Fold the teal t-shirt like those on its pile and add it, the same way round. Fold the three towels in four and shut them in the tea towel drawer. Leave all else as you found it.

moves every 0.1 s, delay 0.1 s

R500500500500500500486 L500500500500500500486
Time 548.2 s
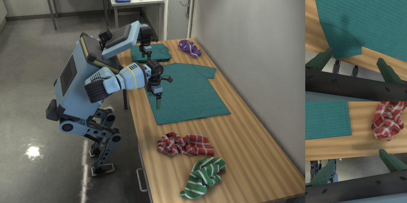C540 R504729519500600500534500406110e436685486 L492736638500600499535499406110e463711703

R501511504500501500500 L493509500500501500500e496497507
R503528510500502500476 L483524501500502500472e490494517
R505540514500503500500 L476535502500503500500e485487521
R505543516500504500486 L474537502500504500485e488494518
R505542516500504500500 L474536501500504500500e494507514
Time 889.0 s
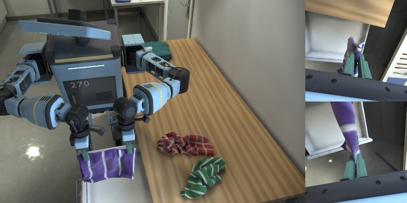C540 R433717411503599486519486403005e357660439 L477717420503599486518486403010e531666481

R506531482 L506530483
R506528482499499499500 L506527483499499500500
R505528483499499499500 L505527484
R505528484 L505528485498499499500
R506528483498500500500 L506528484
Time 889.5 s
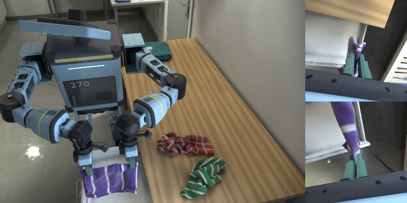C540 R436732402503599485520485403005e363669439 L479732411503599485520485403010e528673479

R506529483e514514503 L506528484
R505529484e514514503 L505528485499499500500
R505529486499499499500e514516504 L504529486498499500500
R503531490 L503531489
R502530492 L503530491
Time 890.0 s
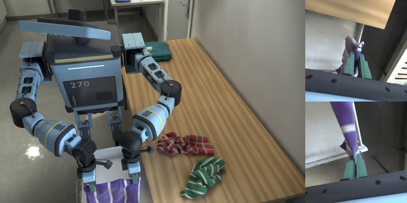C540 R439748394504599484521483404005e370678440 L482748403504599483521483404010e523681476

R502533495 L502533495
R501533496 L501533496
R501532497 L501532497
R500533498 L501533498
R500532501 L500533500
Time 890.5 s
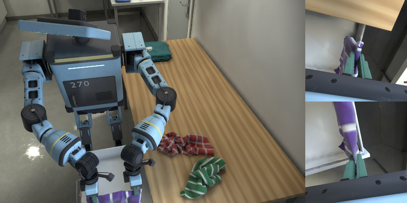C540 R439766391504599484521483404005e377689444 L482766401504599483521483404010e517690475

R499531504 L499531504
R498528511 L497527511500500500500
R495524518501500501500e494508500 L495524518501500500500
R494521524502500501500 L494521523502500501500
R493519526503500501500 L494520526503500501500
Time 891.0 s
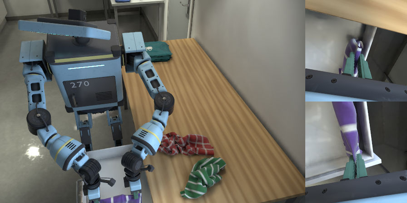C540 R438780396504599484521483404005e378697447 L481780405504599484521483404010e515698476

R493520526504500501500 L494521526504500501500
R493522525504501501500 L494522526504500501500
R494523525504501500500 L494523525504500501500
R495521523503500500500 L495522522503500501500
R497513514 L496514514
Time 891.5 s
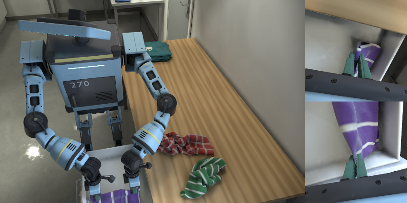C540 R435792411502600491521490403005e373703447 L478792420502600491521490403010e519703481

R499505505
hold
hold
hold
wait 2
R499506506502500501500 L498507506501500500500
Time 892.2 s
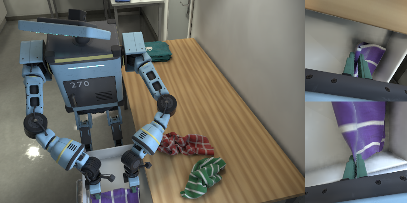C540 R434795413502600491521491403005e372705448 L478795422502600491521491403010e519705482

R497513511503500501500 L497514511503500500500
R497517514503500501500 L497518514504500500500
R497517513503500501500 L497516512503499501500
R497517512503500501500e504507505 L496517512503499501500
R497518512503500501500 L497518512503500501500
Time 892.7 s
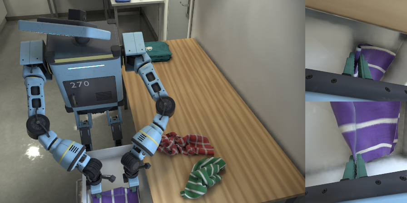C540 R433802419501600496521496402005e373709450 L476802428501600497522496402010e518709483

R497518511503500500500 L497518511
R497517510503500500500 L498518510502500500500
R498510506 L498511505
hold
hold
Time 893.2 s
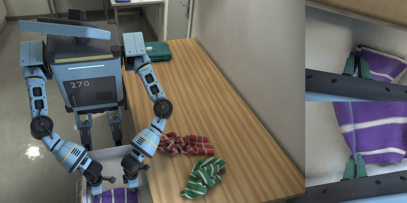C540 R432809424500600500521500402005e374713453 L475810433501600500522500402010e515713484

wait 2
R499500502500501500511 L500499503500500501510
R499499505500501500527 L499498505500500501522
R498498506 L499497506
R498498506500500500521 L499497506500500500516
R498498506 L499497506
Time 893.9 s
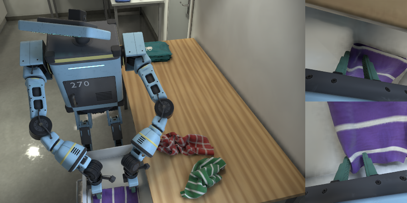C540 R432809425500600500521500402032e373713452 L475809435500600500521500402032e517713485

R499498505 L499498506
R499499503 L499499504
R500497501 L500497502
R500483501 L500484502e508488498
R500468501 L500468502
